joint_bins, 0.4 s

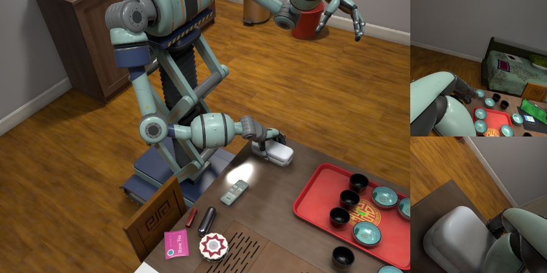R joints 21 21 -51 87 49 -49 -60, 466 -20 22, 30 0 -95, 0 100 0, 61, tips 15 11 124, 21 87 126, 4 87 125, -12 87 122. L joints 46 26 -16 118 44 -91 75, 583 126 491, 18 -72 -67, -96 -29 5, 96, tips 15 12 123, 21 -106 124, 4 -106 125, -13 -107 122. Torso joints 395. Camera 901 -897 1090, -47 53 -71, 80 60 -8

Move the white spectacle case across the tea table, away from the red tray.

128 128 128 128 128 128 128 154 128 116 129 128 133 128 128 133 128 128 130 128 128 128 128 128 128 128 128 255 128 128 128 128 128 128 128 128 128 128 128 128 128
